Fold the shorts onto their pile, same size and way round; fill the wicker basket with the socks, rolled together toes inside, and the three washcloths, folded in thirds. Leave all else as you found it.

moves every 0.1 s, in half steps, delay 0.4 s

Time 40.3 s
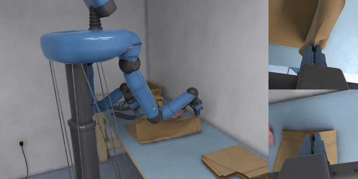C516 R604671644529583547548530418008e522641574 L500663620535593508534495406006e414649635

L499500502
hold
hold
hold
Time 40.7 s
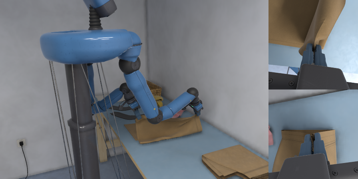C516 R605671643529583548548531418008e522641574 L500663619535593508534495406006e414649635

hold
B502505500
B507517500
B513531500
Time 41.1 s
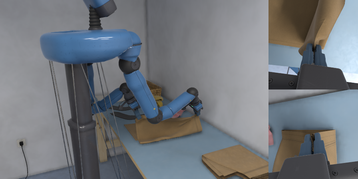C516 R604671644529583547548530418008e522641574 L500663619535593508534495406006e414649635

B518540501
B518541501
B514533501
B507518500
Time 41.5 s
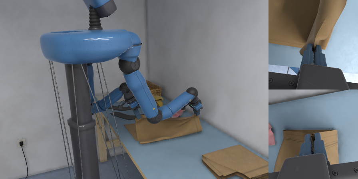C516 R603671647529583548548531418008e521641577 L499663622535593509534496406006e413649638

hold
hold
hold
hold
